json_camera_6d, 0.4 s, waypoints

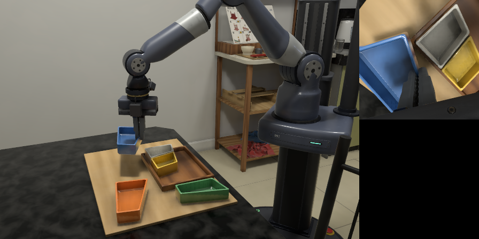R -122 49 997, 1 94 35, 100 3 -9, 3. Base. Camera 1249, -1 -94 -35
{"arm": {"position": [-0.122, 0.049, 0.997], "rotation": [0.089, -0.348, 0.933, 0.996, 0.026, -0.085], "gripper": 0.003}, "base": [0.000, 0.000, 0.000]}

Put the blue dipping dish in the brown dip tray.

{"arm": {"position": [-0.032, 0.076, 0.930], "rotation": [0.686, -0.254, 0.682, 0.728, 0.234, -0.644], "gripper": 0.000}, "base": [0.000, 0.000, 0.000]}
